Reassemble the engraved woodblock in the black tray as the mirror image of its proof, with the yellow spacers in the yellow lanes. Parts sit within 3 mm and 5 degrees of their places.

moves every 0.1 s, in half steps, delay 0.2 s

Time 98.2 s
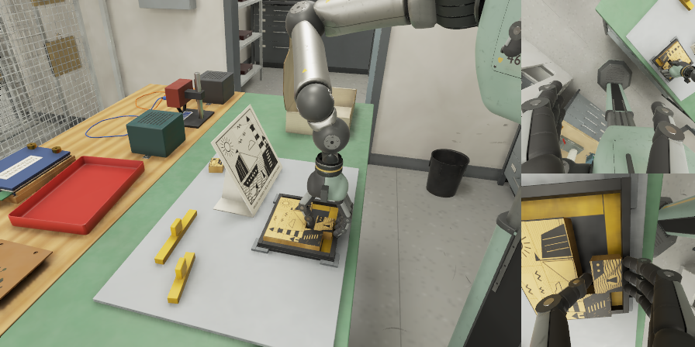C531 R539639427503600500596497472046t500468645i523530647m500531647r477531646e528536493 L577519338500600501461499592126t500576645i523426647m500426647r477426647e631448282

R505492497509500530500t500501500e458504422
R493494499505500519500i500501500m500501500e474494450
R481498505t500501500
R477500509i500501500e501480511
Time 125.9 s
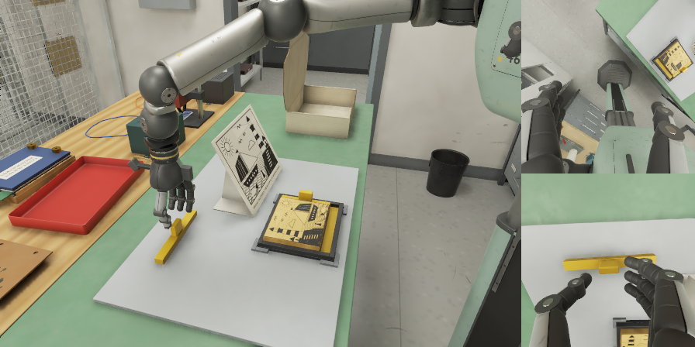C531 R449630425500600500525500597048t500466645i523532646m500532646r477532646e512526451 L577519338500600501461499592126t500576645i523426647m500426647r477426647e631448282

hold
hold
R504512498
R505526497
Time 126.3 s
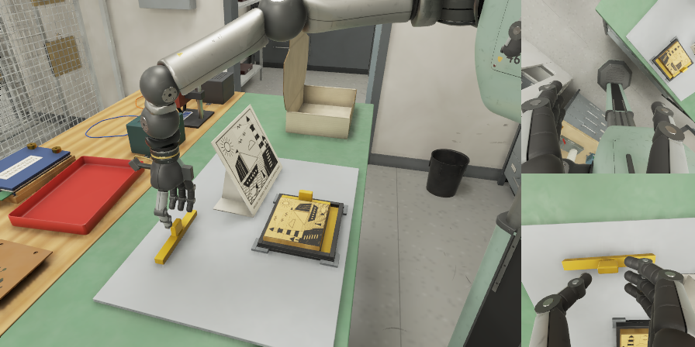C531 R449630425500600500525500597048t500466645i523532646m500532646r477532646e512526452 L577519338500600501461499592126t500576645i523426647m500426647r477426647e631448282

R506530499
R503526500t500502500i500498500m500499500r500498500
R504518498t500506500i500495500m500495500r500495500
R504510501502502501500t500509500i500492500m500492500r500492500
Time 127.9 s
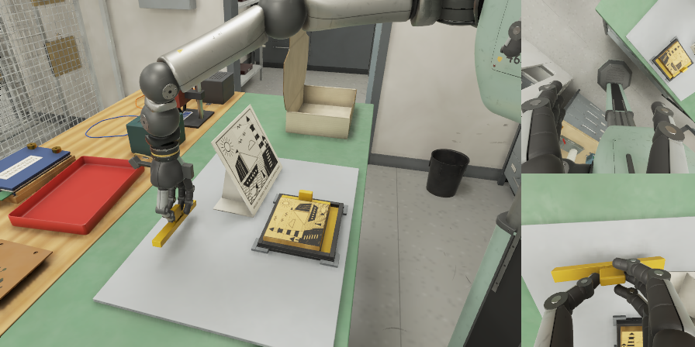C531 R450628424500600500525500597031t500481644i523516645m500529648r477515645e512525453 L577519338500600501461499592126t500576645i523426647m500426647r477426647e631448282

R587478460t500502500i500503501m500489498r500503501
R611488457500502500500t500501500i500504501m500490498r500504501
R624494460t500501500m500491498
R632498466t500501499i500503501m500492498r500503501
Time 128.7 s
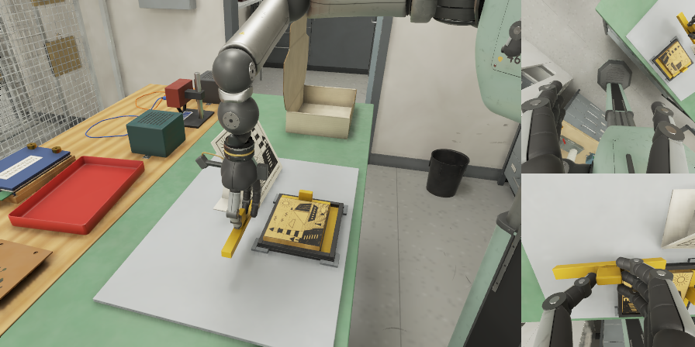C531 R493622411499600500526500596032t500476645i523521646m500526647r477520646e516520473 L577519338500600501461499592126t500576645i523426647m500426647r477426647e631448282

R633500524t500509498r500498499
R633500537t500508498
R626502545501500498500t500507498m500492498
R611510548t500505498e516512528
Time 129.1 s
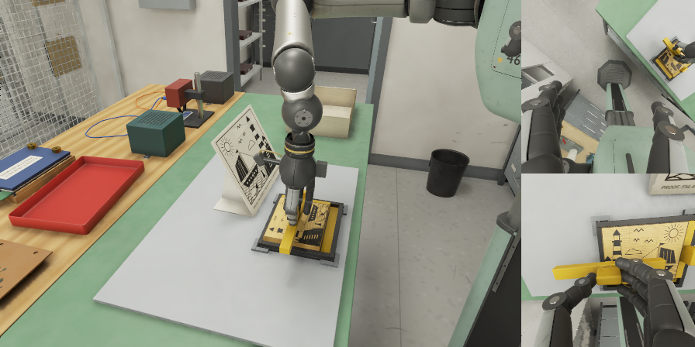C531 R523622415499600499527501596031t500476645i523519646m500526647r477519646e519521482 L577519338500600501461499592126t500576645i523426647m500426647r477426647e631448282

R592518545t500505499m500492498e517516527
R561526532501502498500t500504499i500501501r500501501e512520520
R537532521m500491498e507520511
R518530510
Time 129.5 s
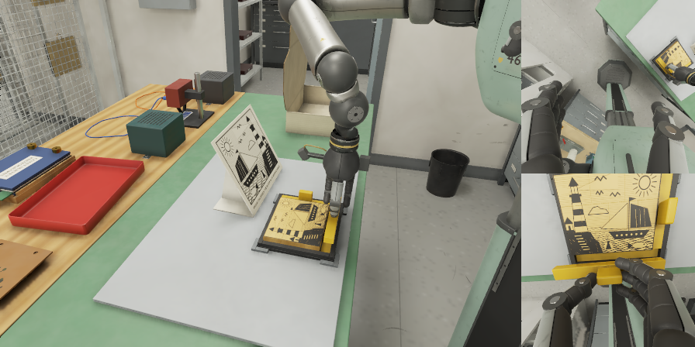C531 R545624425500600500528500596032t500476645i523519645m500526647r477518645e523525489 L577519338500600501461499592126t500576645i523426647m500426647r477426647e631448282

R506524502m500492498
R503514500
Rt500504499m500493498
Rr500501500
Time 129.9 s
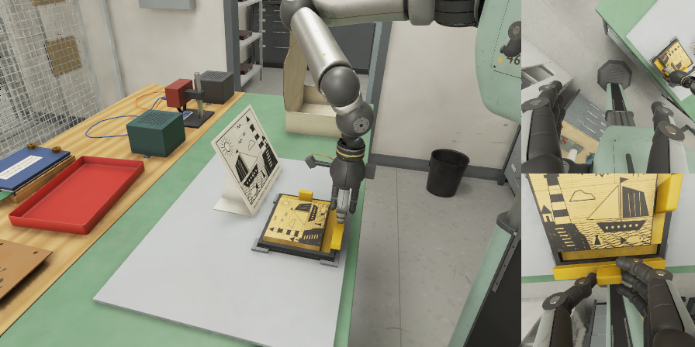C531 R548630427500600500528500596032t500476645i523520646m500526647r477520646e525529490 L577519338500600501461499592126t500576645i523426647m500426647r477426647e631448282

Rt500503499
hold
R501498498
R500498497t500505499m500491498r500499500
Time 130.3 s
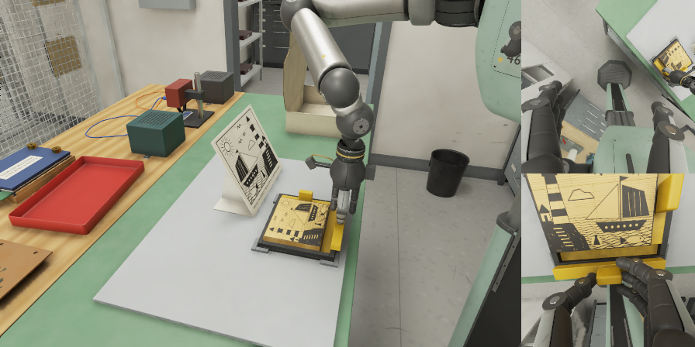C531 R548631427500600500528500596032t500476645i523520646m500526647r477520646e525529490 L577519338500600501461499592126t500576645i523426647m500426647r477426647e631448282

R498498496t500506499
hold
Rm500493498
Rt500505498
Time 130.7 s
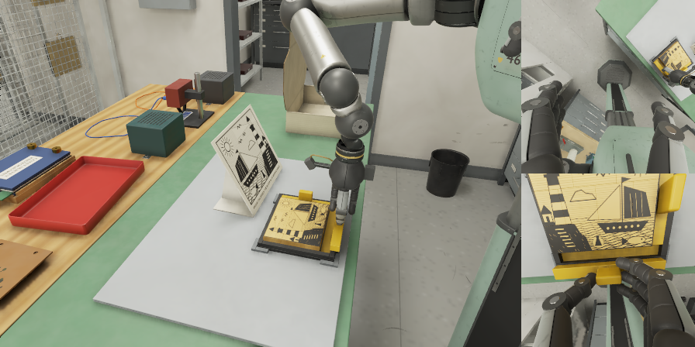C531 R548631427500600500528500596032t500476645i523520646m500525647r477520646e524529489 L577519338500600501461499592126t500576645i523426647m500426647r477426647e631448282

Rt500504499r500501500
R496500502t500503499i500501500m500494499
R481504508
R474504510
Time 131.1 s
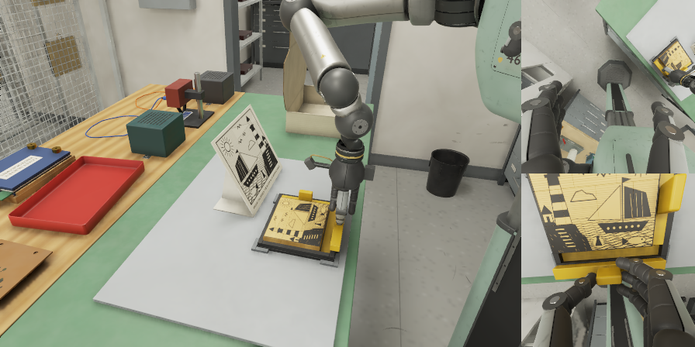C531 R548631427500600500528500596032t500476645i523520646m500526647r477520646e524529489 L577519338500600501461499592126t500576645i523426647m500426647r477426647e631448282

R481504508497502500500t500504499m500492498
R491504505496500502500t500505499i500499500m500491498r500499500
R498506506492500504500
R502506504492500504500m500492498
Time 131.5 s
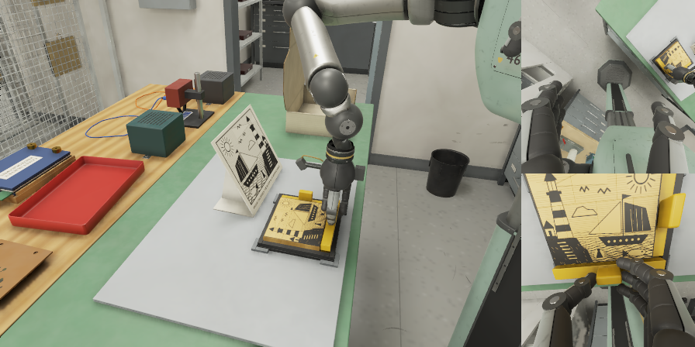C531 R543632428500600500529500596032t500476645i523521646m500526647r477520646e526528493 L577519338500600501461499592126t500576645i523426647m500426647r477426647e631448282

R506504508496500502500m500493498
Rt500504499r500501500
R503502503i500501500m500494498
R503504500504500498500t500502499m500497499
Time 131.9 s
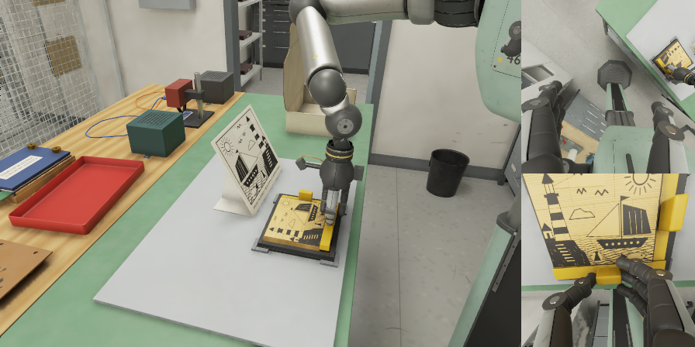C531 R543634430498600495529505596032t500476645i523520646m500525647r477520646e530529498 L577519338500600501461499592126t500576645i523426647m500426647r477426647e631448282

R503508497507500498500t500501500i500499500m500499500r500499500
R501508496507500498500t500499500i500501500m500501500r500500499
R503504497m500501500r500501500
R503502497503500500500t500499500i500502500m500501500r500502500
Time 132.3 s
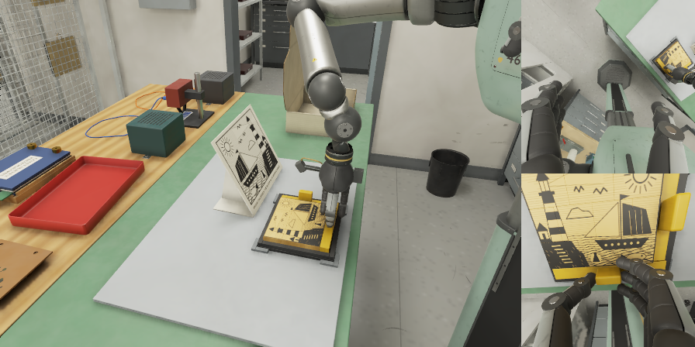C531 R543635430500600498528502596033t500475646i523520646m500526647r477520646e529529496 L577519338500600501461499592126t500576645i523426647m500426647r477426647e631448282

R504500498t500499500i500502500m500502500
Rt500496500i500505500m500505500r500505500
Rt500493499i500509500m500507499r500509500
Rm500504499r500509500
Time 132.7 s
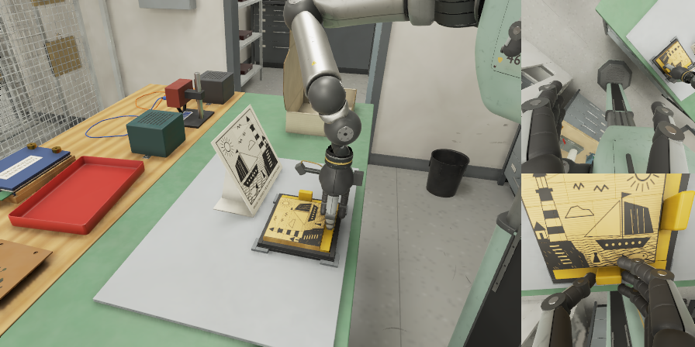C531 R543636429500600500528500596036t500473646i523522646m500528647r477521646e527530493 L577519338500600501461499592126t500576645i523426647m500426647r477426647e631448282

Rm500501499
Rt500498500m500499500
R502498501
hold
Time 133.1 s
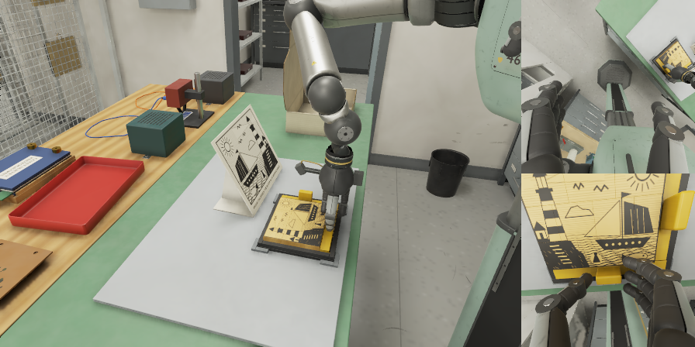C531 R543636429500600500528500596047t500467645i523530647m500532646r477530646e527530493 L577519338500600501461499592126t500576645i523426647m500426647r477426647e631448282

hold
R503488500
R504476501
R503468500
